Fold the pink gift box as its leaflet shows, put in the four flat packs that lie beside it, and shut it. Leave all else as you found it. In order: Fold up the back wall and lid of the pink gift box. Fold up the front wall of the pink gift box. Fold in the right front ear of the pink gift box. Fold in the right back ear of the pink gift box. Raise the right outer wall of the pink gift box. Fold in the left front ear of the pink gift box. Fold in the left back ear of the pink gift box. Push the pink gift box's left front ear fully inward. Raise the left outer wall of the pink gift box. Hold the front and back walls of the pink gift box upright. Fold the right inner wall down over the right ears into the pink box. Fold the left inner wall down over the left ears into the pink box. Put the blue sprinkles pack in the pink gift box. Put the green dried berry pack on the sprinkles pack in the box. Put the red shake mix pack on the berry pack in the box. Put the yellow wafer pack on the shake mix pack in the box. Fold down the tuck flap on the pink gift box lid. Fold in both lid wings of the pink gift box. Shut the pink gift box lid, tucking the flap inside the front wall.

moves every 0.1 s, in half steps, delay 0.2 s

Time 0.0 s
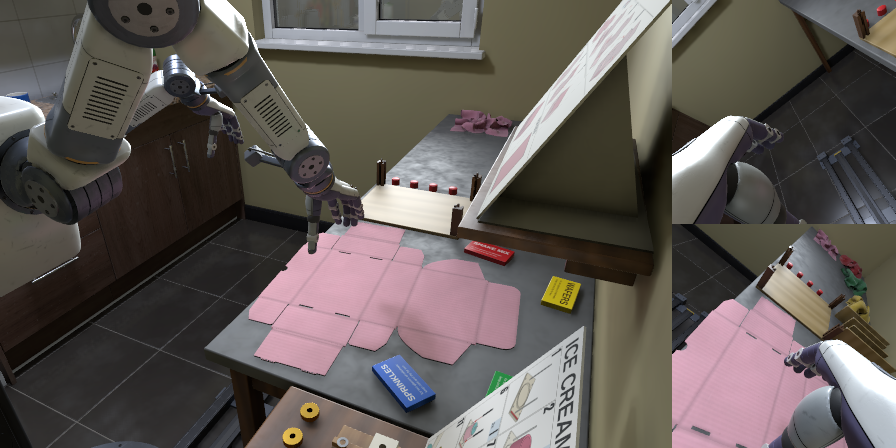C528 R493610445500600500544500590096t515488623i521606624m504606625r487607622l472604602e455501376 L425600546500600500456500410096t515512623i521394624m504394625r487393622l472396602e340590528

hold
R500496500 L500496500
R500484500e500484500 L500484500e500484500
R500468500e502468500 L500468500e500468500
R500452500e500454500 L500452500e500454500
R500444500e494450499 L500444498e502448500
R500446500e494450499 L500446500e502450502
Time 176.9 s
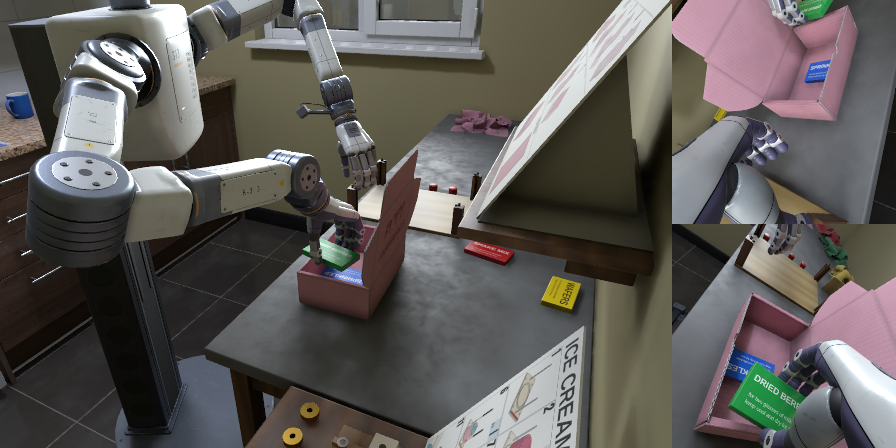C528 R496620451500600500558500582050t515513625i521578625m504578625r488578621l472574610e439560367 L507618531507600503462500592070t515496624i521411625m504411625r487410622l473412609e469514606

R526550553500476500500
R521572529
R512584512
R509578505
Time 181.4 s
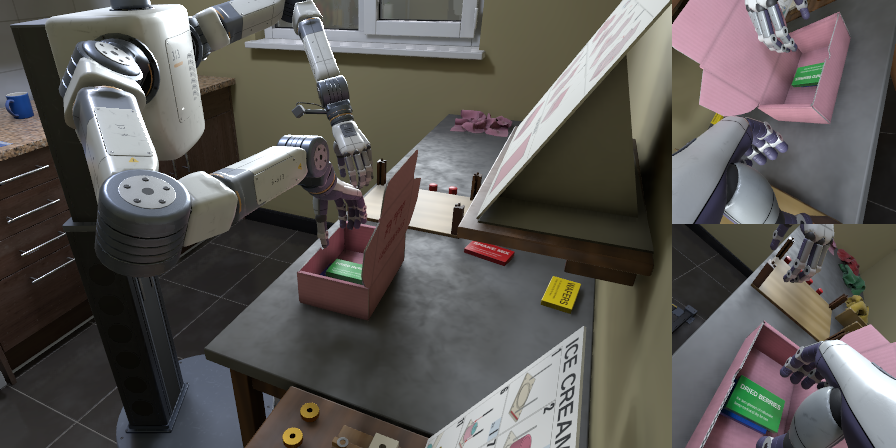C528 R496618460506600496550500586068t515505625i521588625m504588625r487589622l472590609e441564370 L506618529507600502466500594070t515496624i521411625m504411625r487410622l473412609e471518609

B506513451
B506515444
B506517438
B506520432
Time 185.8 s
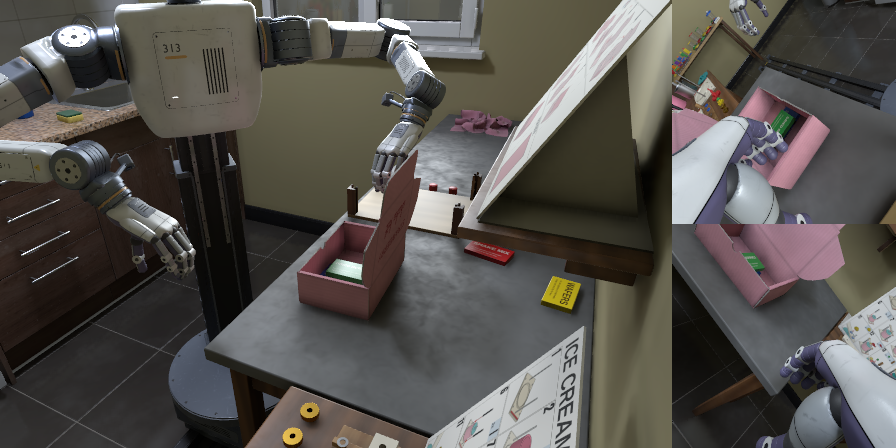C528 R418618432499600493599500488068t515505625i521588625m504588625r487589622l472590609e313564447 L531612512505600494573501569070t515496624i521411625m504411625r487410622l473412609e535546605

L605502498507488505500
L603508470507488505500
L598516453505490503500
L586528438
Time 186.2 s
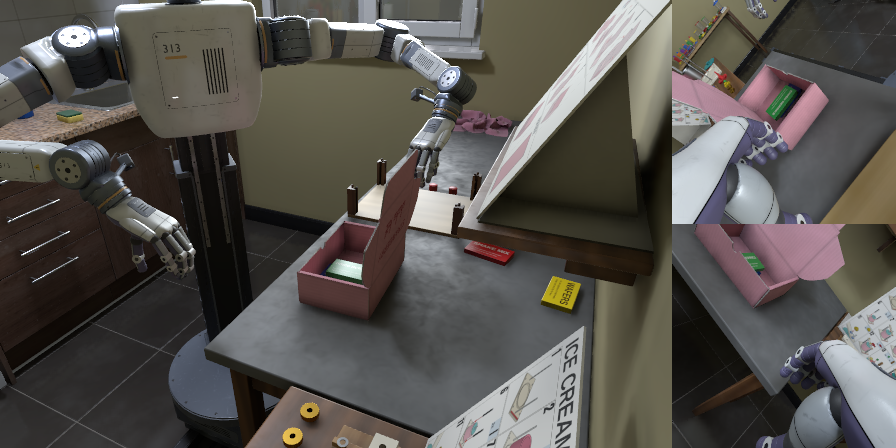C528 R418618432499600493599500488068t515505625i521588625m504588625r487589622l472590609e313564447 L554612515502600497568501573070t515496624i521411625m504411625r487410622l473412609e537546602

L572540430
L566550427
L562558428
Re502500500 L559566434e537494383
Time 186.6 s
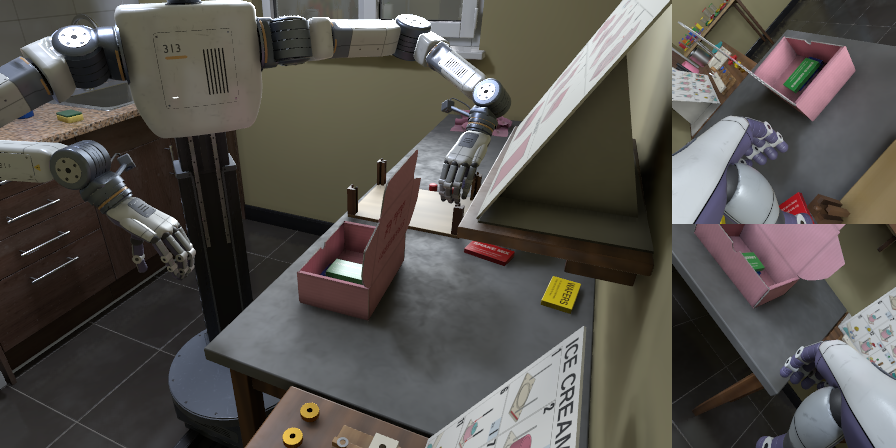C528 R418618432499600493599500488068t515505625i521588625m504588625r487589622l472590609e313564447 L570620502501600498566501575070t515496624i521411625m504411625r487410622l473412609e549541583

L556572443502498498500e524518389
L553578462502494500500e514544407
L547574477502490502500e505554426
L527550494e502536457
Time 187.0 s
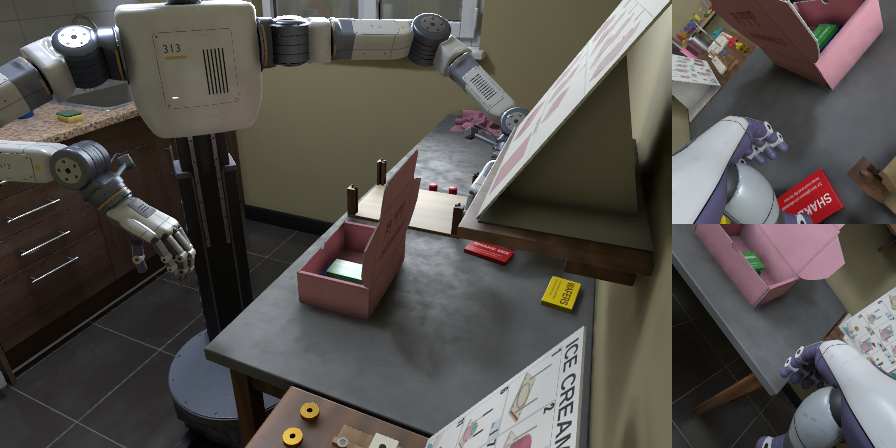C528 R418618432499600493599500488068t515505625i521588625m504588625r487589622l472590609e313564447 L581634490501600499565500576070t515496624i521411625m504411625r487410622l473412609e555544560

Le500512486
hold
L500496502
L500500500500500500500
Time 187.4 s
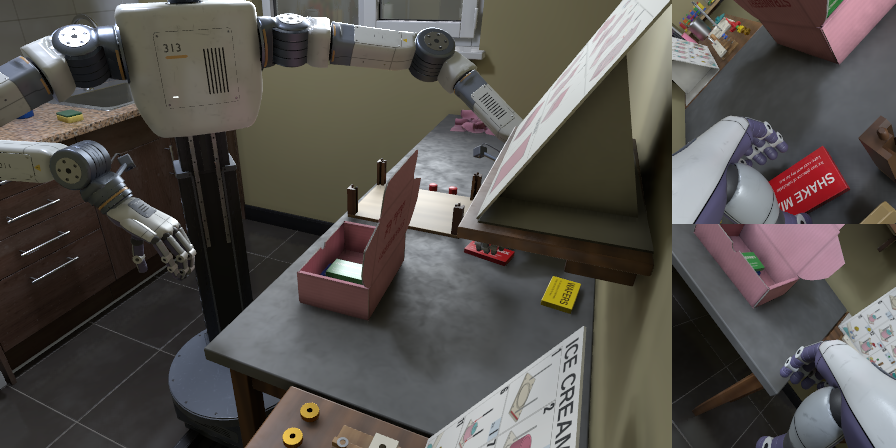C528 R418618432499600493599500488068t515505625i521588625m504588625r487589622l472590609e313563447 L585640490500600500563500578070t515496624i521411625m504411625r487410622l473412609e555548554

hold
hold
hold
L503514504
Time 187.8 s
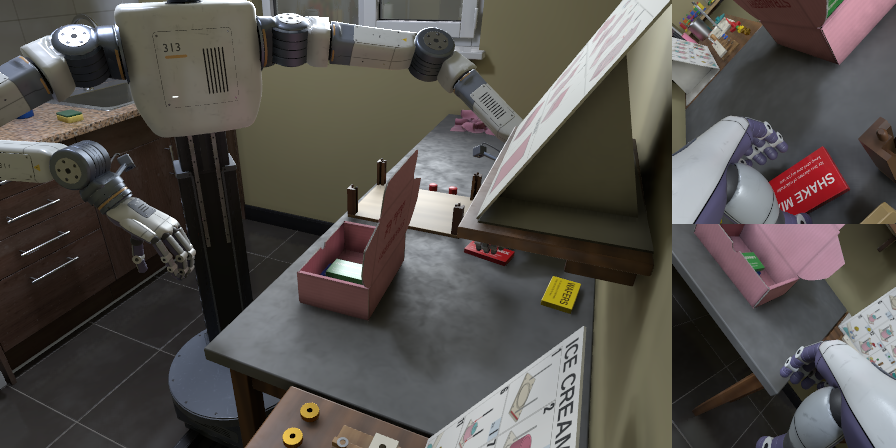C528 R418618432499600493599500488068t515505625i521588625m504588625r487589622l472590609e313563447 L585640489500600500563500578070t515496624i521411625m504411625r487410622l473412609e555549554

L503532504e497522490
L503540504e496532488
L502536500e495532491
L500522500
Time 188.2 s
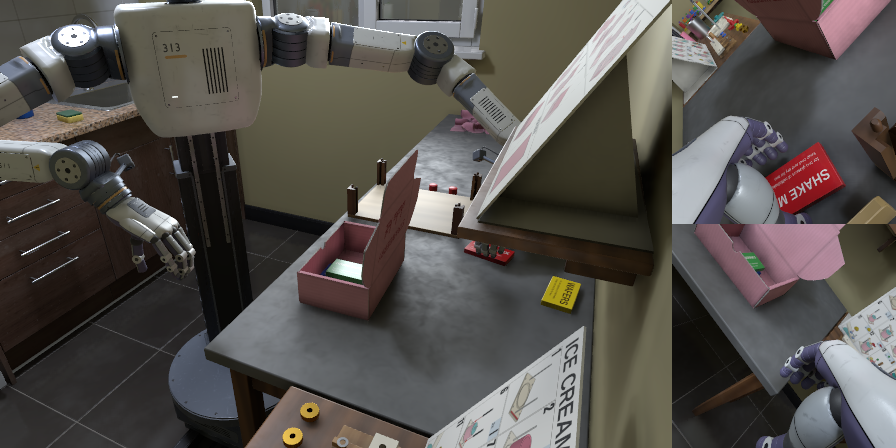C528 R418618432499600493599500488068t515505625i521588625m504588625r487589622l472590609e313564447 L585645490500600500563500578070t515496624i521411625m504411625r487410622l473412609e555552553

L498508500
hold
Lt500494501i500506501m501505501r500505500l499502500
Lt500494500l499502500
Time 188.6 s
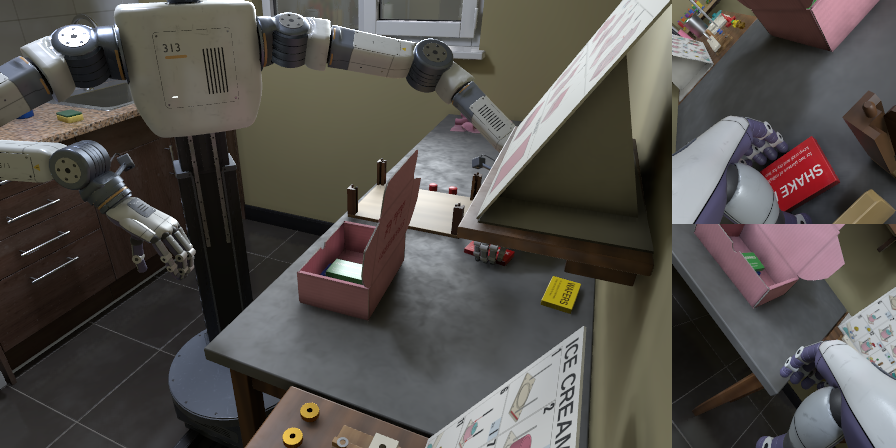C528 R418618432499600493599500488068t515505625i521588625m504588625r487589622l472590609e313564447 L585648490500600500563500578070t515496624i521411625m503411625r487410622l473412609e554555552

Li500506500r500505500l499501499
Lt500496500m500505500r500505500l499498499
Lt500495500i500504500m500505500r500505500l499497498
Li500505500r500505500l499496498
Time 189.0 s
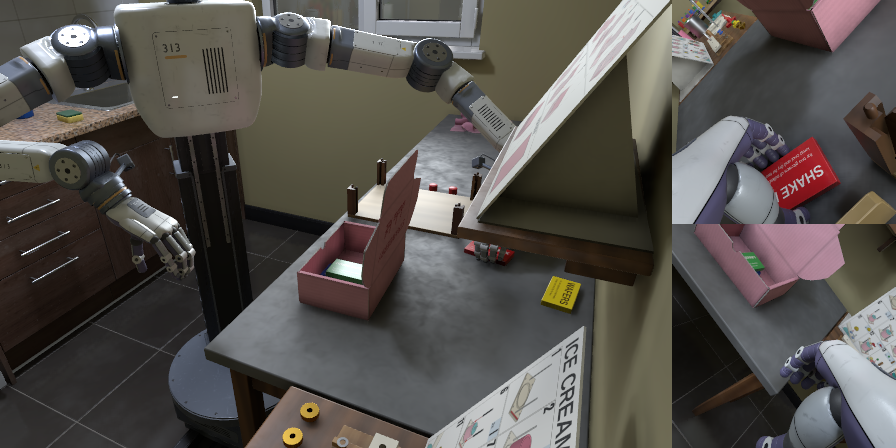C528 R418618432499600493599500488068t515505625i521588625m504588625r487589622l472590609e313564447 L585647490500600500563500578058t515490624i521417625m504415625r487417622l473418611e554555552

Lt500496500i500505500m500505500r500505500l499492498
Lt500501500i499500500m500505500r500500499
Li500499500m500505500r500499500
Lt500496500i500502500m499500500r500501500
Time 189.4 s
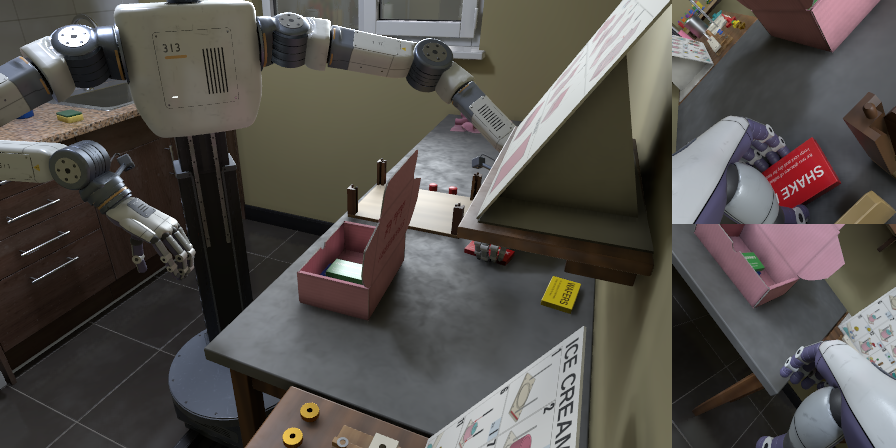C528 R418618432499600493599500488068t515505625i521588625m504588625r487589622l472590609e313564447 L585647490500600500563500578054t515489624i521420626m504420625r487421622l472412610e554555552

Lt500490500i500505500r500501500
Lt500485498i500507499m500502499r500502500
Li500507499
Lt500487498i500508499m501505499r500502500
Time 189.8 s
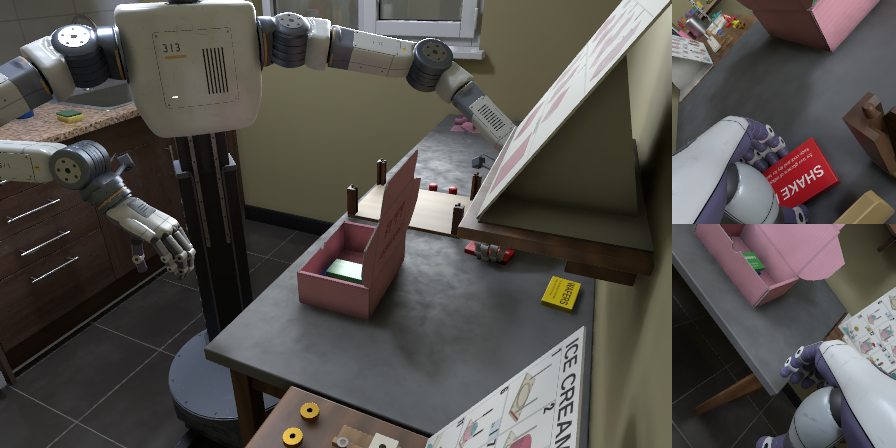C528 R418618432499600493599500488068t515505625i521588625m504588625r487589622l472590609e313564447 L585647490500600500563500578052t516487625i521420626m504420625r487420622l472410609e554555552

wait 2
L500480500r500503500
L502460500
L502462500
hold
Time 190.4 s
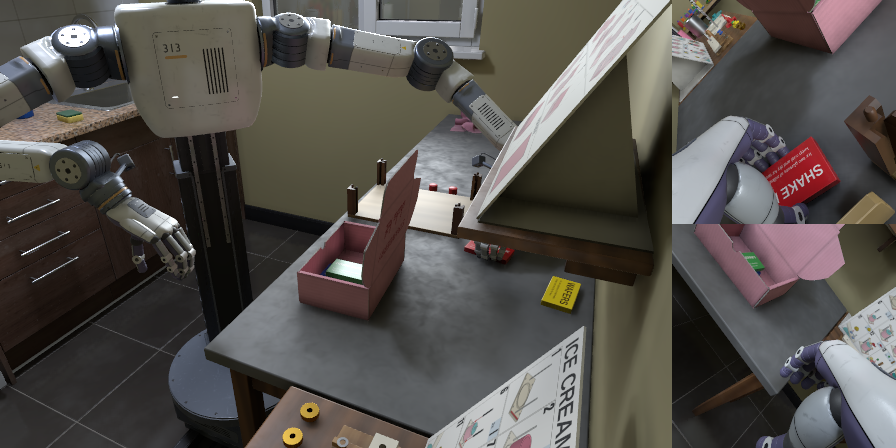C528 R418618432499600493599500488068t515505625i521588625m504588625r487589622l472590609e313564447 L585644490500600500563500578051t516486624i521420625m504420625r487421622l472410609e554552554

hold
hold
hold
hold
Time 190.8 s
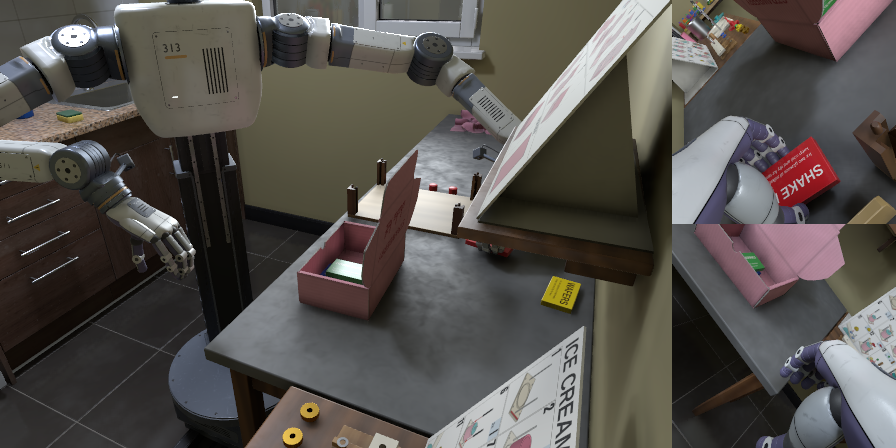C528 R418618432499600493599500488068t515505625i521588625m504588625r487589622l472590609e313564447 L585642490500600500563500578051t516486624i521420625m504421625r487421622l472410609e555551555

hold
L500500498
hold
hold
